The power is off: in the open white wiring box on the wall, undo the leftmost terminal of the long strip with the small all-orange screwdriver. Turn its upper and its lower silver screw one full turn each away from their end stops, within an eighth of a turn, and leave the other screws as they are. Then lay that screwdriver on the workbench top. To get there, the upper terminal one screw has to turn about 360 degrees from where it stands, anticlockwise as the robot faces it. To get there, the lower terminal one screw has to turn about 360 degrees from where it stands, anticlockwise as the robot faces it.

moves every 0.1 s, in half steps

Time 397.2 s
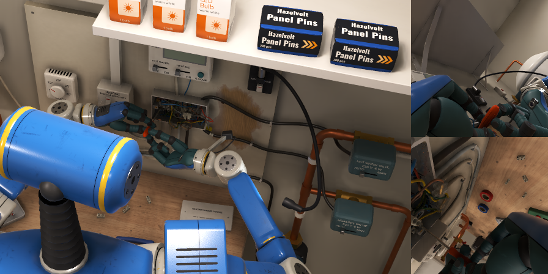C545 R486805551420453538453588510000t517540623i517553624m507544565e566814452 L484804556591541498459591509000t514463624i517444624m506455565e399809488

Li500504499
Rt498502499 Lt501497499m500500501
Li500501500
Rt498501501i500499501m500500509
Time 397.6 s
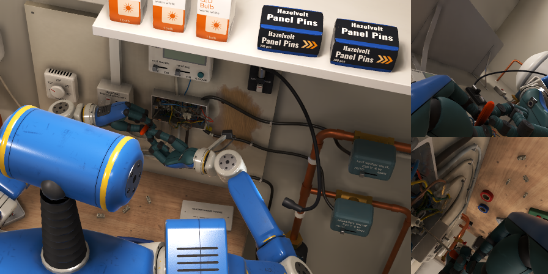C545 R485805551420453538453588510000t516540623i517553624m507544565e566814452 L485805556591542499459591509000t515460623i517446624m506455565e399809488

hold
Rt499502501i500498501 Lt500504501i499497501m500501503
Rt499490500i499507500 Lt500500502i500501502m500501509
Rt499487500i498515501
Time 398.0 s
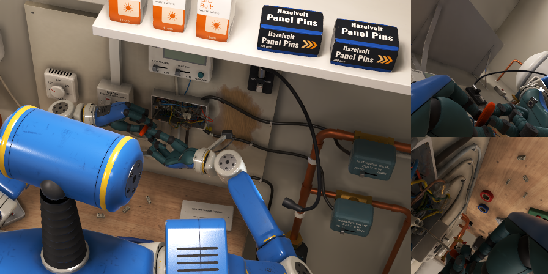C545 R485805551420453538453588510000t515539625i516554626m507544574e567814452 L485805556591542499459591509000t515462624i516444626m506457569e399809488

Ri499513499 Lt500497501i501505500m500500505
R498496495t500494500 Lt500499500
R497496492i500502499 Lt501494498i501508498m500500498
R497496492 Lt501493497m500500497
